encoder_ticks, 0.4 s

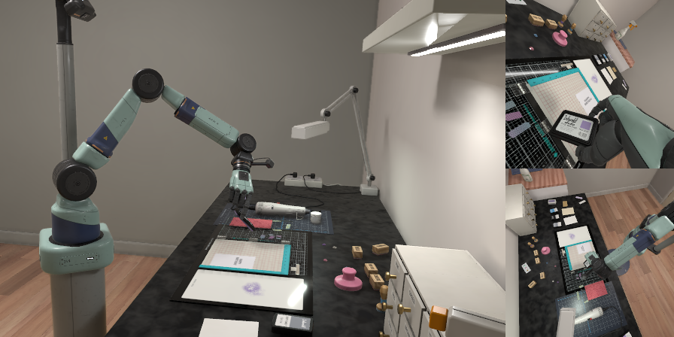R joints -95 39 -19 84 -27 73 101, 197 498 115, -3 -19 -98, 97 -24 1, 38, tips 15 11 124, 15 82 126, 6 45 62, -10 42 56, -22 42 51. Camera 1474 -85 551, -88 43 -20, 43 90 4
964,2490,1837,3009,1741,2875,3198,38,15,11,124,15,82,126,6,45,62,-10,42,56,-22,42,51

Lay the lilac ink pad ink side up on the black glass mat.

1120,2541,1827,2949,1690,2882,2928,23,16,25,123,16,67,124,6,45,62,-10,42,57,-22,42,51
